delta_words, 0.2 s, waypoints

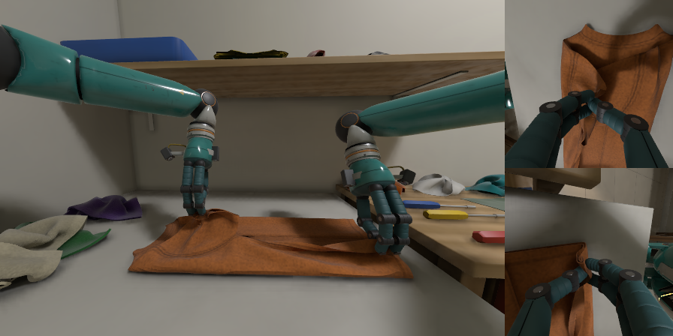R 223 168 260, 0 86 -51, -3 -51 -86, 0, tips 0 -10 144, 12 2 145, -12 2 146. L -116 135 336, 0 95 -33, 2 33 95, 0, tips 0 7 145, 12 -1 147, -12 -2 146. Base. Head 0 9. Camera 977, 0 15 99, 100 0 0

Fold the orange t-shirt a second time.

R down 3 away 3 tipnear 1t500530481i500476486m500475484 L down 14 away 12 tipaway 0t500468478i500526483m500525484 B500500500
